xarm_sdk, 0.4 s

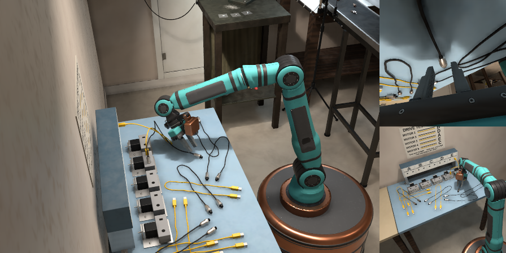R 641 -87 47, -38 47 -80, -78 -62 0, 31. Base. Camera 1071 1379 1283, -22 -77 -59, -95 31 -4
arm.set_servo_cartesian([640.6, -87.0, 46.5, 179.7, 36.9, -51.7])
arm.set_gripper_position(243)
base.move(0.0, 0.0, 0.0)

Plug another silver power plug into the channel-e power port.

arm.set_servo_cartesian([627.3, -71.2, 20.6, 179.7, 37.6, -51.2])
base.move(0.1, 0.0, 0.0)
